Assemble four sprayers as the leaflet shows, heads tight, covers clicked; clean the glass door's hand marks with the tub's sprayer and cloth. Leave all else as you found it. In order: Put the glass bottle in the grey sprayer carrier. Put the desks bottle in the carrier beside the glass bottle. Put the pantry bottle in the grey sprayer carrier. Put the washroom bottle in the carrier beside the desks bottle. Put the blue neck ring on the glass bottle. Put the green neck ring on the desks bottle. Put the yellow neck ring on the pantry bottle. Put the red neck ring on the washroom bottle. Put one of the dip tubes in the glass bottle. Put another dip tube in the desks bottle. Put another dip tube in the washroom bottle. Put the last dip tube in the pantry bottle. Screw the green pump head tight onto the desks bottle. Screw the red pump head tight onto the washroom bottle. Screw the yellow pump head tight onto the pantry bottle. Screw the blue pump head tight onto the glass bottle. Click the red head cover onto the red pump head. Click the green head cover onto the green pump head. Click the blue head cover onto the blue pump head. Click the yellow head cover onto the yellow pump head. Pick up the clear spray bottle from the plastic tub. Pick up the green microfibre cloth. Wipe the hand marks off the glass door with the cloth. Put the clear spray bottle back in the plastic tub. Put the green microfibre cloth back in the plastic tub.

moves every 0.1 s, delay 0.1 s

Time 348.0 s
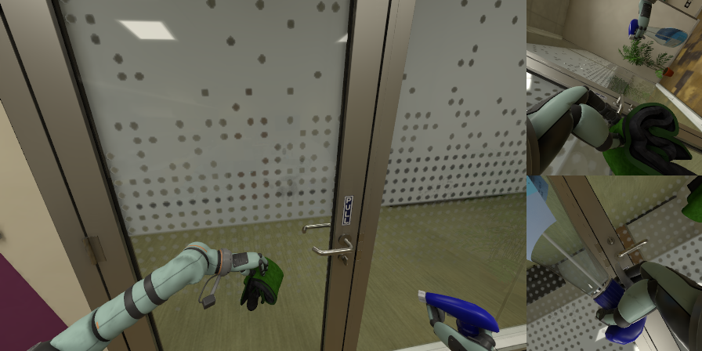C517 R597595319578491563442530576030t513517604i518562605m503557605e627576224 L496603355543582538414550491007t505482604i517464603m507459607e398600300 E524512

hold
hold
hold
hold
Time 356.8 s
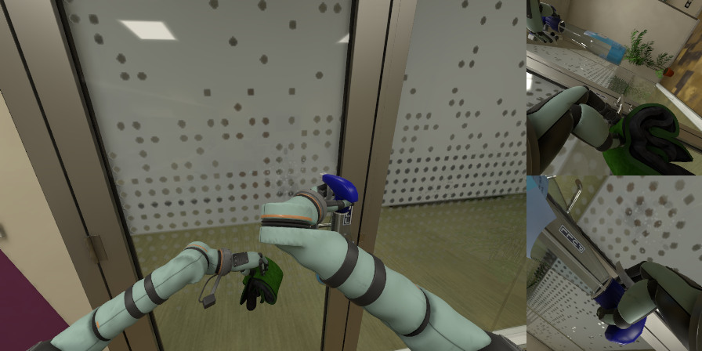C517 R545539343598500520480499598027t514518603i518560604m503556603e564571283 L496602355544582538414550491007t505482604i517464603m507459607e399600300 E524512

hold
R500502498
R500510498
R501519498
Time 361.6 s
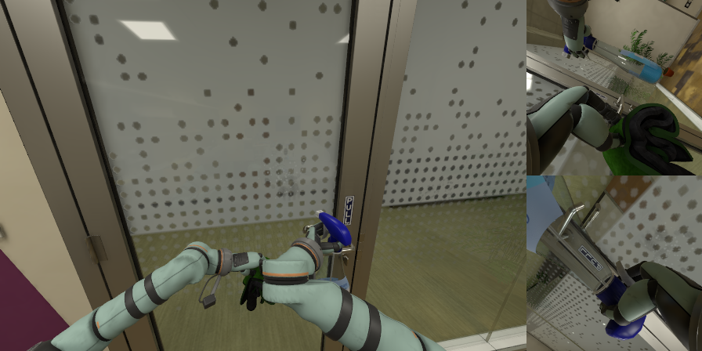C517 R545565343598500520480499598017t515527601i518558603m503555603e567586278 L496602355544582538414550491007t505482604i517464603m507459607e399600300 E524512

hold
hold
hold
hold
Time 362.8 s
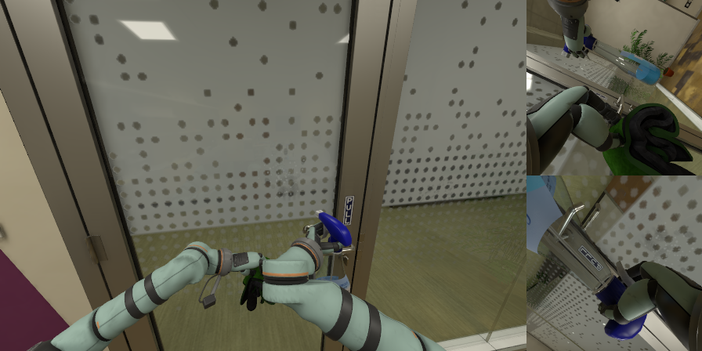C517 R545565343598499520480499598018t515525603i517557603m503555603e567586278 L496602355544582538414550491007t505482604i517464603m507459607e399600300 E524512

Ri500494499
hold
hold
R508502495500498500500t497497502i501504502m500500503 L503490499501499500500t509475494i499510495m497509495
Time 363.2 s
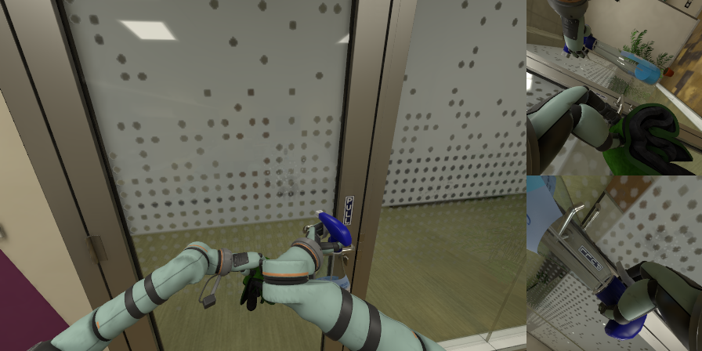C517 R545565343598499520480499598018t515525603i517557603m503555603e567586278 L496602355544582538414550491007t505482604i517464603m507459607e399600300 E524512

R518507490500496501500t497495502i501505503 L505479500503498501500t509477495i499508496m497508496
R532514483500493502500i501505502m500499502 L509465502505497501500t509479496i499507497
R543521478499490502500t499500500m500496500e558511474 L513453503506496501500t509480496i499506497
R551526474498488503500t500506499i500497499m500499499e569505463 L515444503507496501500i499506497m500507496
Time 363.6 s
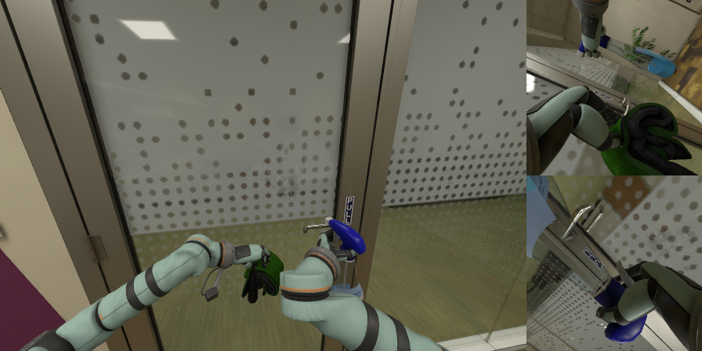C517 R553569340596501526474499596029t513518605i518564606m503555605e578590274 L498594356542580542414550491008t505483605i517464603m504459607e401596304 E524512

R555528471498487503500t500510498i499494499m500499499e574497451 L515439503508495501500t508480496i498505497
R556529470498487503500t500513497i499493499e573487441 L515438504508494501500i497504498
R555528471498487503500m500499500e566477433 L515437505509494501500t508481497m501506497
R551526473498488503500t499509498e554471431 L516437505509494501500
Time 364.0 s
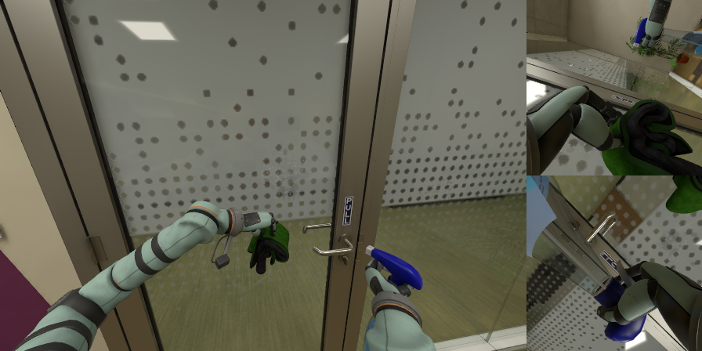C517 R575582329589505545455500589024t514521604i518562605m503554604e609589253 L504569359537576554413549490009t506483605i519463604m503460606e407583317 E524512

R546523475498489503500m501498500e539469435 L517438505510494501500
R534517481498492502500 L518440506510494501500
R521510488499495502500 L519440507511493501500
R510504495499497501500 L521441508512492501500
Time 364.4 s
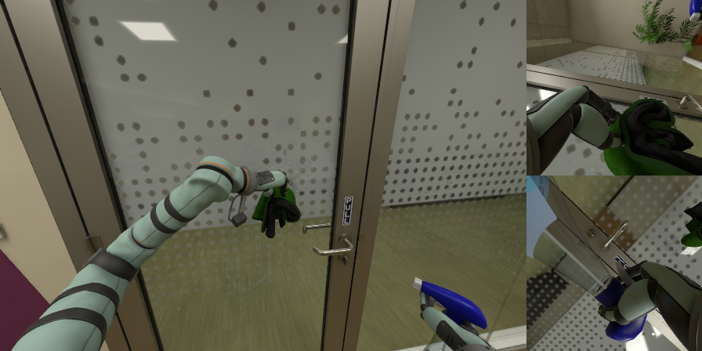C516 R594593320580509559440500580022t513523604i518561605m504553605e626578227 L511541363529568567413549489009t507482605i518462604m503459607e420566327 E524512

R503500498 L524443510514491501500e545469510
L530450512517489502500
L536459514520487502500t506483496
L542476517523486503500
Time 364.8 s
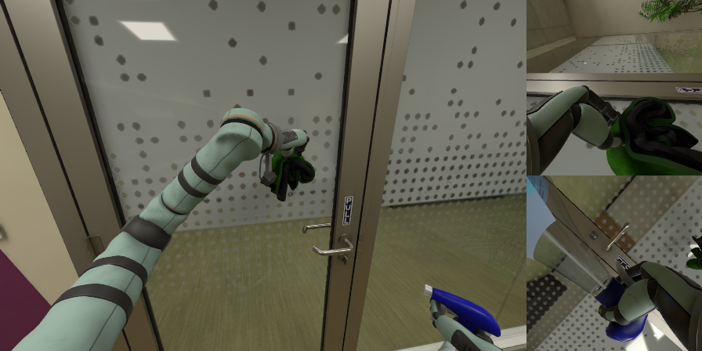C517 R597595318578510561438500579022t513523604i518561605m504553605e628576222 L523517368517553583414548487009t508482605i518462604m503459607e440551331 E524512

L545494520525484503500
L541509521524486503500
Rt501507499 L533518523520488503500
L520516524514492502500
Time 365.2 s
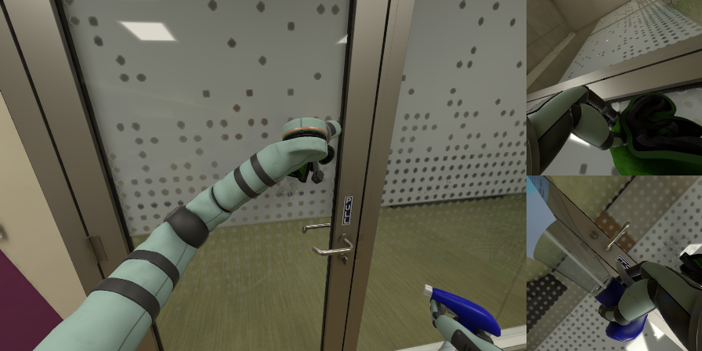C517 R597595318578510561438500579022t513523604i518561605m504553605e627576222 L540511378495523597414549484009t509482605i518462604m503459607e460549331 E524512

L508511521508496501500
L500506516504499500500
L497501511
hold
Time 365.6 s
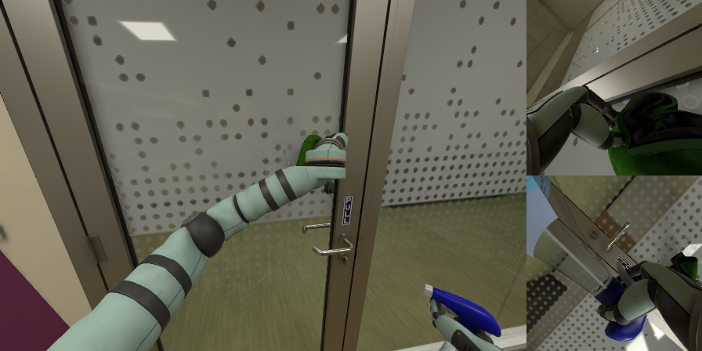C517 R597595318578510561438500579022t514522604i518561605m504553605e627576222 L546516387487509599415550484008t509482605i518462604m503459607e466552329 E524512

L498500501
hold
hold
hold
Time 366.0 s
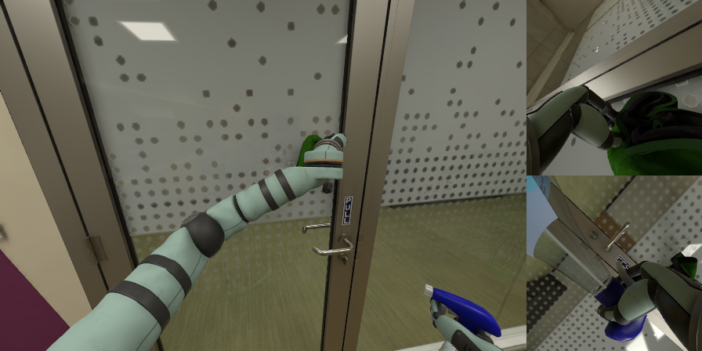C517 R597595318578510561438500579022t514522604i518561605m504553605e628576222 L546516389487509599415550484008t509482605i518462604m503459607e466552330 E524512

hold
R498497500 L497498500
R497497501 L496498501
R497498501
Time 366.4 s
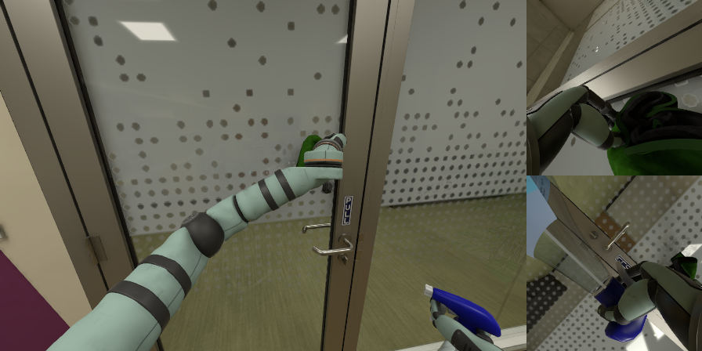C517 R597594319578510561438500579022t514522604i518561605m504553605e628576222 L546516389487509599415550484008t509482605i518462604m503459607e466552330 E524512

hold
hold
hold
hold
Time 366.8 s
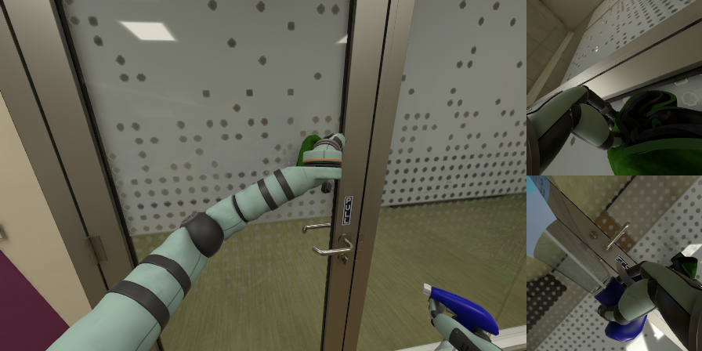C517 R596594319578510561438500579022t514522604i518561605m504553605e627576223 L546516389487509599415550484008t509482605i518462604m503459607e465552330 E524512

hold
hold
Lt504483496
L498499501t505475493i498511494m502509495
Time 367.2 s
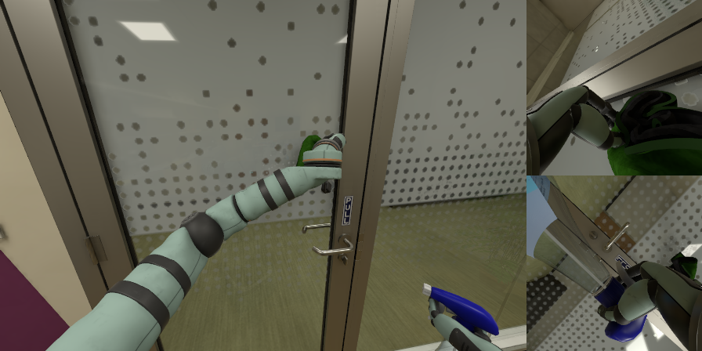C517 R596594319578510561438500579022t514522604i518561605m504553605e627576223 L546516389487509599415550484008t509482605i518462604m503459607e465552330 E524512

L497499503t506467488i497517491m502512493
L497498505t506466488
L497498506
L497499505
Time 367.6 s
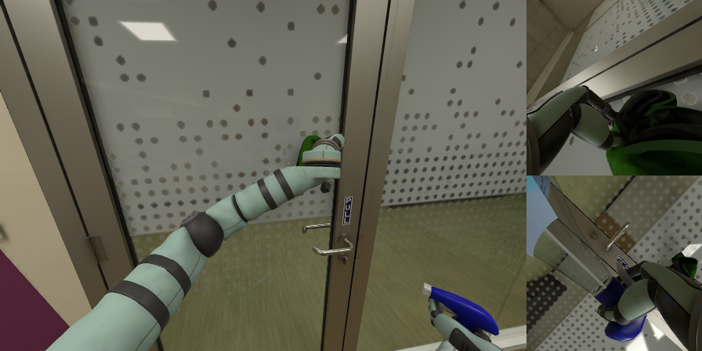C517 R596594319578510561438500579022t514522604i518561605m504553605e627576223 L546516391487509599415550484007t509481605i517463604m504460607e465552330 E524512

L497499505
L496499506
L496499507
L496499507
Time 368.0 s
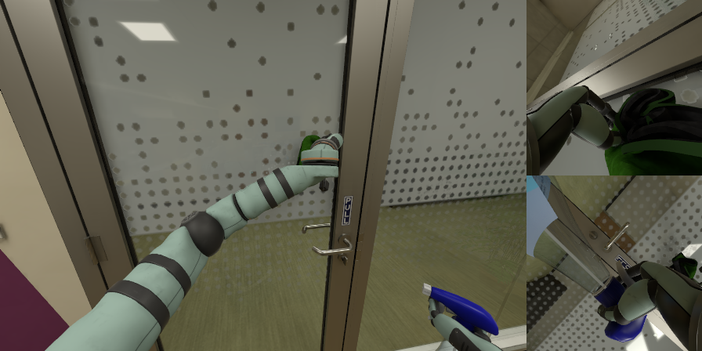C516 R596594319578510561438500579022t514522604i518561605m504553605e627576223 L545516393487509599415550484006t509481605i517463604m503460606e465552330 E524512

L496499508
L496499509
L497500499
hold
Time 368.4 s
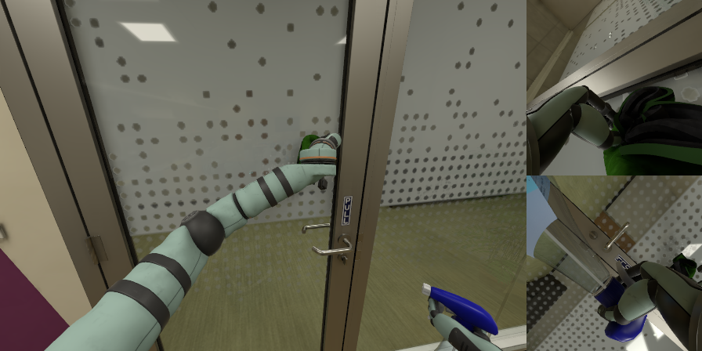C516 R596594319578510561438500579022t514522604i518561605m504553605e627576224 L545516395487509599415550484006t509481605i517463604m503460606e466551330 E524512

hold
hold
hold
hold
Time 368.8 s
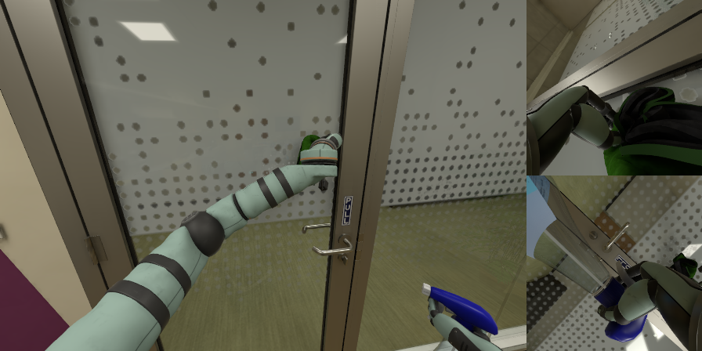C516 R596594319578510561438500579022t514522604i518561605m504553605e627576223 L545516394487509599415550484006t509481605i517463604m503460606e466552330 E524512

hold
L497499502
hold
hold
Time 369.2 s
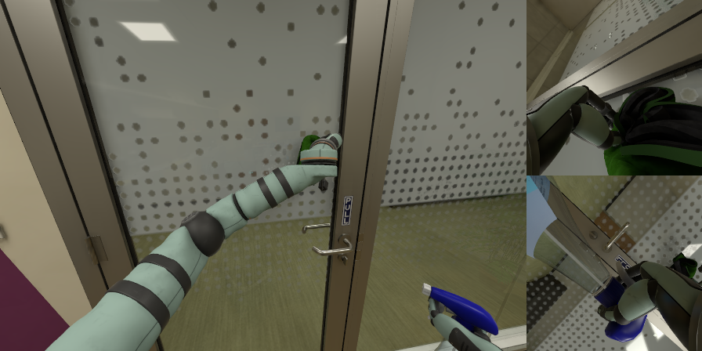C516 R596594319578510561438500579022t514522604i518561605m504553605e627576223 L545516394487509599415550484006t509481605i517463604m503460606e466552330 E524512

hold
hold
hold
hold
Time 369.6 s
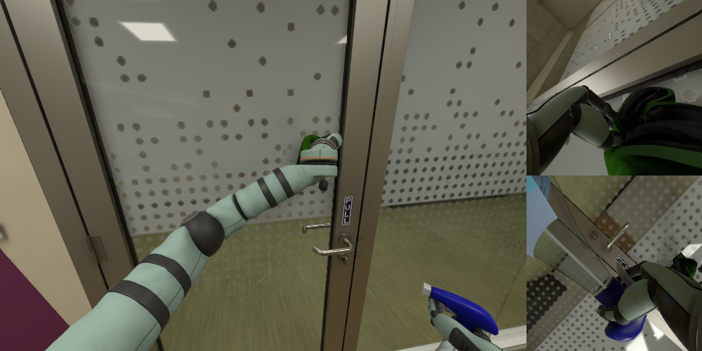C516 R596594319578510561438500579022t514522604i518561605m504553605e627576223 L545516394487509599415550484006t509481605i517463604m503460606e466552330 E524512

L497499502
L497499503
hold
L496499503
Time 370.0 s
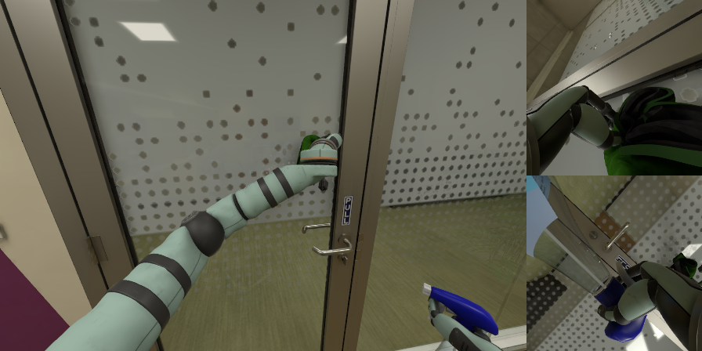C516 R596594319578510561438500579022t514522604i518561605m504553605e627576223 L545516394487509599415550484006t509481605i517463604m503460606e466552330 E524512

L483499501
L467499499
L453499498
L445499497
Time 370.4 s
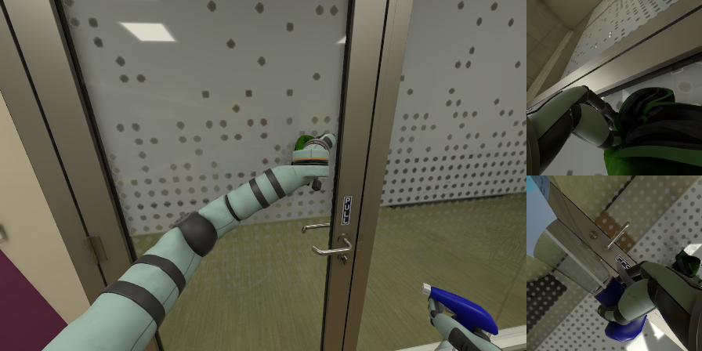C516 R596595319578510561438500579022t514522604i518561605m504553605e627576224 L539516394487509599415550484006t509481605i517463604m503460606e459553331 E524512

L442498496
L442499496
L443499496
L443499496
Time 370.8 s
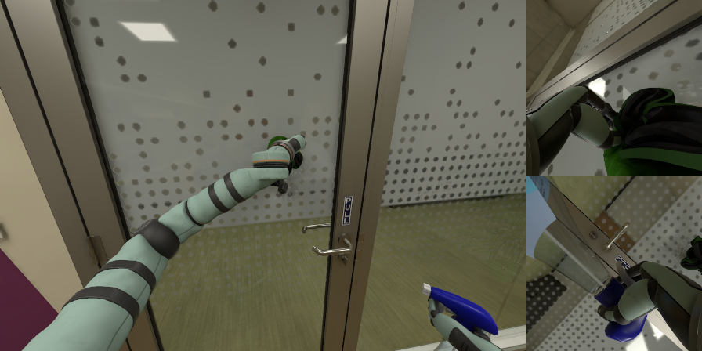C516 R596594319578510561438500579022t514522604i518561605m504553605e628576224 L516516391487509599415550485006t509481605i517463604m503460606e438557332 E524512

L448505497
L457512498
L481519501
L508523505
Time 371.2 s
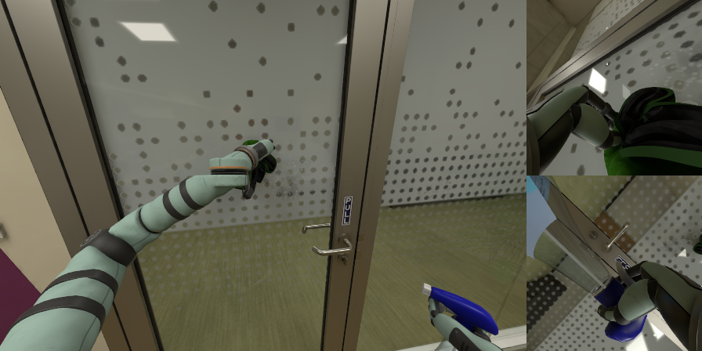C516 R596594319578510561438500579022t514522604i518561605m504553605e628576224 L495518388487509599415550485006t509481605i517462604m503460606e417559327 E524512

L532518509
L548508510
L554501509
L554499509
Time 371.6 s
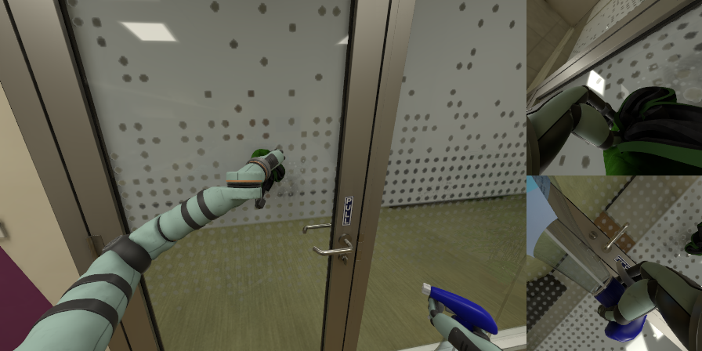C516 R597594320578510561438500579022t514522604i518561605m504553605e628576224 L507525390487509599415550484006t509481605i517463604m503460606e429564330 E524512

L553500510
L552500509
L549503509
L544507509
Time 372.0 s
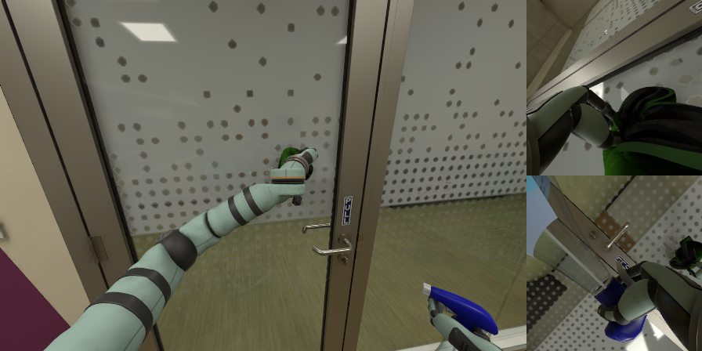C516 R596594319578510561438500579022t514522604i518561605m504553605e628576224 L531525394486509599415550483006t509481605i517463604m503460606e452564333 E524512

L523517505
L496527502
L469522500
L449508498
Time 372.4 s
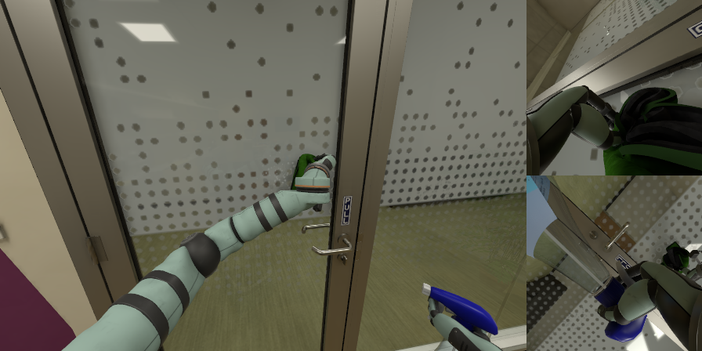C516 R596595319578510561438500579022t514522604i518561605m504553605e627576224 L542533395486509599415550484006t509481605i517463604m503460606e460567331 E524512

L442500496
L442498496
L443499496
L443500496
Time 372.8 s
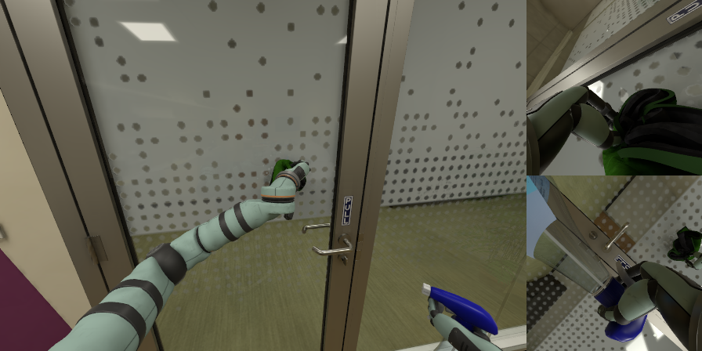C516 R596594319578510561438500579022t514522604i518561605m504553605e628576224 L520535392487509599415550485006t509481605i517462604m503460606e440572331 E524512

L444500497
L446502497
L465515499
L489528503
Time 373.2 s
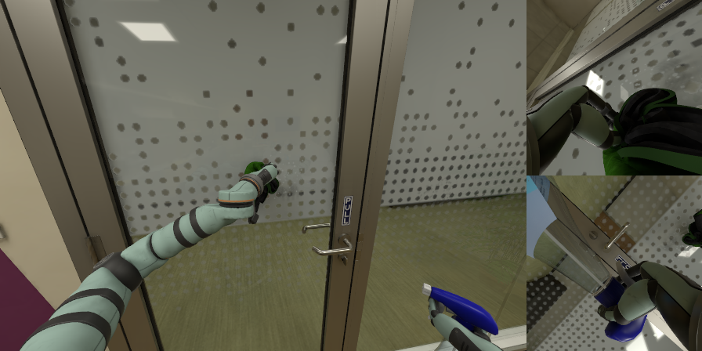C516 R596594319578510561438500579022t514522604i518561605m504553605e627576223 L500535389487509599415550485006t509481605i517462604m503460606e417573326 E524512

L517524507
L540512509
L552503510
L554500510
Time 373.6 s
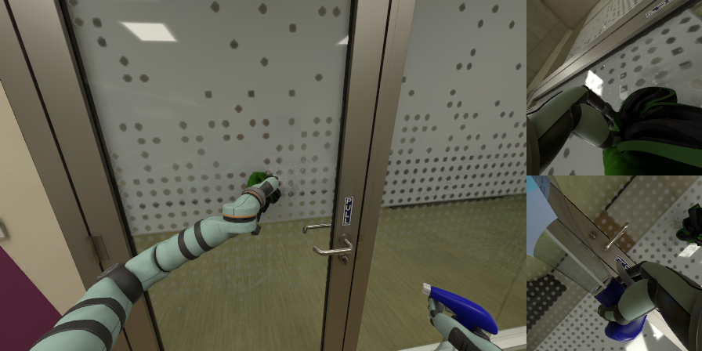C516 R597594320578510561438500579022t514522604i518561605m504553605e628576224 L503545390487509599415550484006t509481605i517463604m503460606e424580327 E524512

L554499510
L552499509
L552500509
L550501510
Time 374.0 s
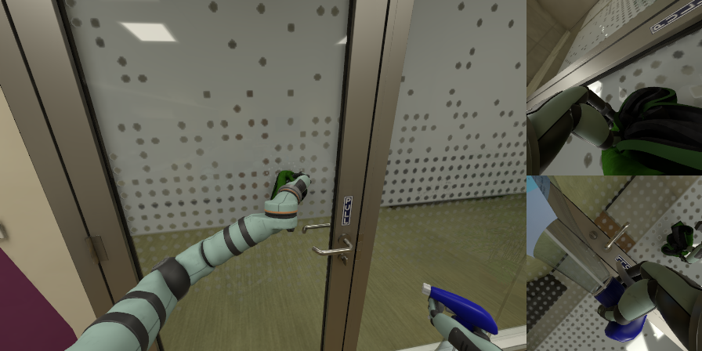C516 R596594320578510561438500579022t514522604i518561605m504553605e628576224 L527545393486509599415550483006t509481605i517463604m503460606e447580330 E524512

L536513508
L515528505
L486525502
L462513499
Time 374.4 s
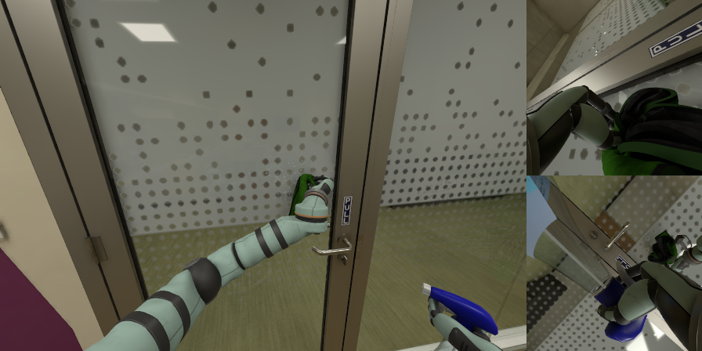C516 R596595320578510561438500579022t514522604i518561605m504553605e627576224 L543551395486509599415550483006t509481605i517463604m503460606e461581329 E524512

L465503499
L483499501
L495499503
hold
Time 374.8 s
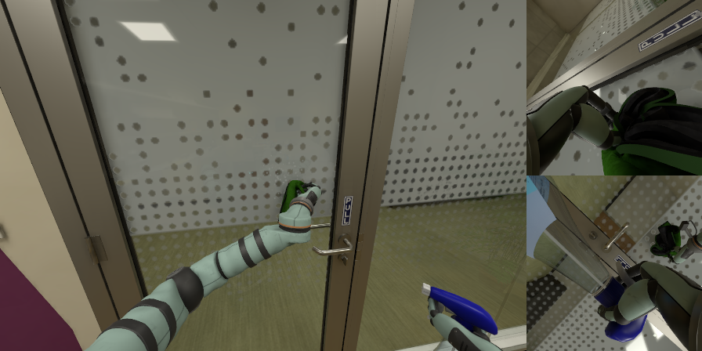C516 R596594319578510561438500579022t514522604i518561605m504553605e628576224 L533554393487509599415550484006t509481605i517462604m503460606e452586328 E524512

hold
hold
hold
hold
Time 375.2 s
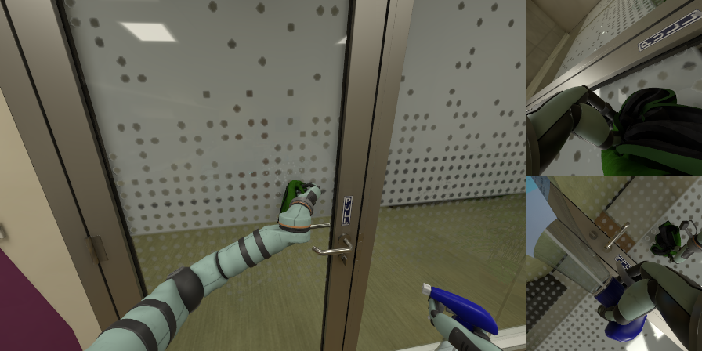C516 R596594319578510561438500579022t514522604i518561605m504553605e627576224 L533554394487509599415550484006t509481605i517462604m503460606e452586328 E524512

L492500502
L472501500
L452501498
L442499496
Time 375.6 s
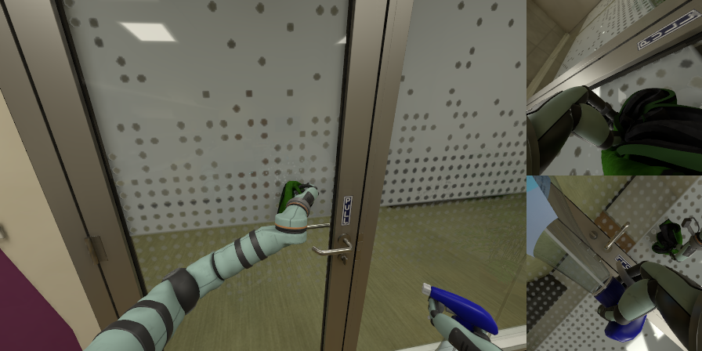C516 R596595319578510561438500579022t514522604i518561605m504553605e627576224 L528555393487509599415550484006t509481605i517462604m503460606e446587328 E524512

L440498496
L442498496
L447502496
L461515498
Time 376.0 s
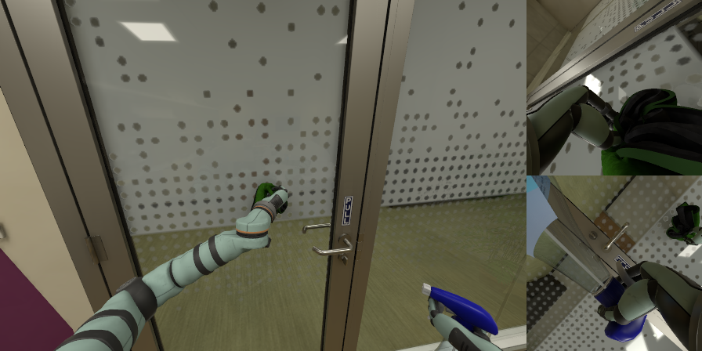C516 R596594319578510561438500579022t514522604i518561605m504553605e628576224 L505555390487509599415550484006t509481605i517462604m503460606e424589324 E524512

L479524501
L507521505
L532514508
L547506510
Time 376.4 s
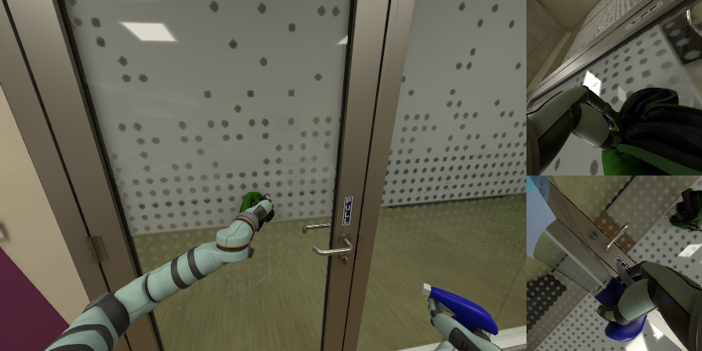C516 R597594319578510561438500579022t514522604i518561605m504553605e628576224 L495562389487509599415550484006t509481605i517462604m503460606e417593319 E524512

L553501510
L554500510
L553499510
L552499510
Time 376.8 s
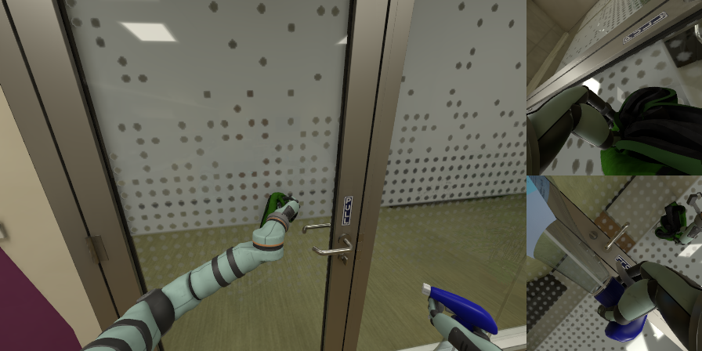C516 R597594320578510561438500579022t514522604i518561605m504553605e628576224 L519565393486509599415550483006t509481605i517463604m503460606e439596324 E524512

L550502510
L541512508
L525520506
L496521503
